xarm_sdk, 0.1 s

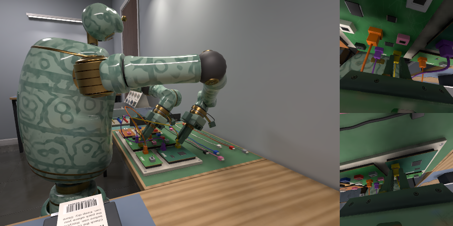R 409 -145 856, -62 -1 -79, 1 -100 1, 15. L 274 -68 856, -62 0 -78, -1 -100 0, 15. Base. Camera 48 -824 1121, 41 89 -20, 91 -42 1
right.set_servo_cartesian([409.4, -145.4, 856.0, 179.5, 38.1, 0.1])
right.set_gripper_position(115)
left.set_servo_cartesian([274.2, -68.5, 855.9, 179.7, 38.3, -0.6])
left.set_gripper_position(115)
base.move(0.0, 0.0, 0.0)

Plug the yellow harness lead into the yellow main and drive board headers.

right.set_servo_cartesian([408.0, -146.8, 845.6, 179.6, 37.5, 0.2])
right.set_gripper_position(0)
left.set_servo_cartesian([274.0, -67.2, 845.6, 179.9, 37.6, -0.4])
left.set_gripper_position(0)
